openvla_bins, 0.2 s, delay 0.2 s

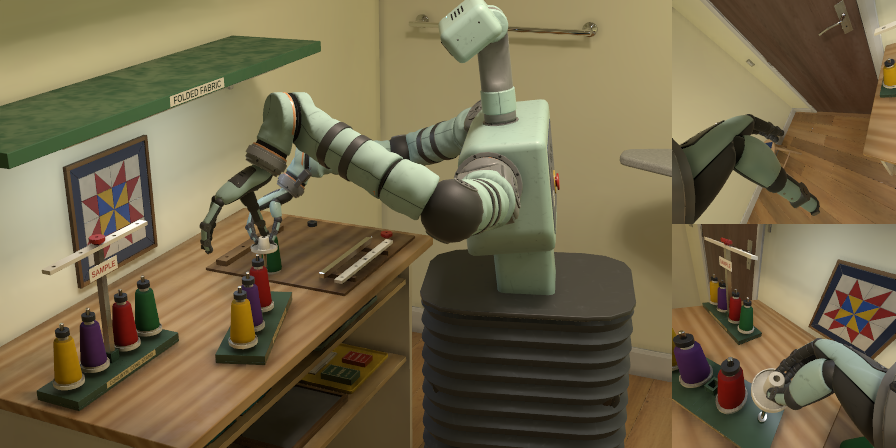R -155 31 2213, -1 99 -15, -99 1 12, 17, tips 13 26 105, 18 56 106, 4 54 105. L -154 21 1566, 3 94 35, 84 -21 50, 81, tips 13 10 103, 18 -89 104, 3 -90 105. Base. Camera 948, -3 -94 -34

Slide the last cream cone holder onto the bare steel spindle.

129 156 139 128 128 128 5 128 128 128 128 128 128 128 128 128 128 128 128 128 128 128 255 128 128 128 128 128 128 128 128 128 128 128 128
